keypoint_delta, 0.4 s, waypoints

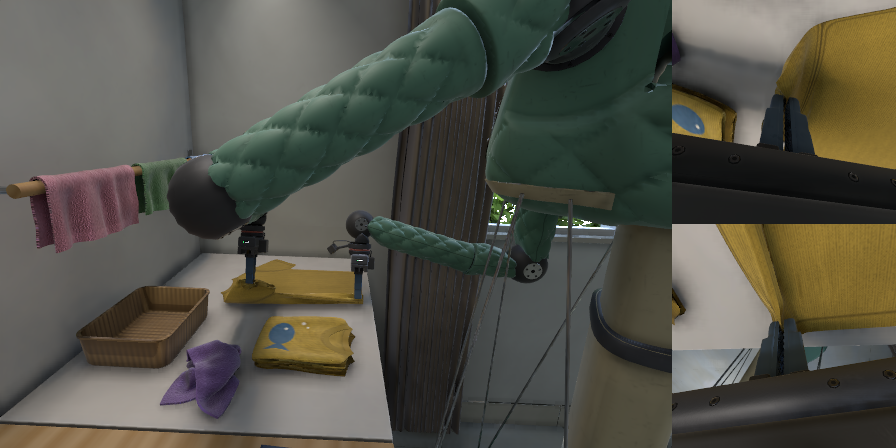R 79 457 942, -1 96 -27, 4 27 96, 3. L -232 401 907, -1 96 -27, 3 27 96, 4. Base. Camera 494, 1 25 97, 100 -3 0

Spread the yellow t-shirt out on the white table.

R501499532499488475498491464 L503488568499495474498486468 B500500500
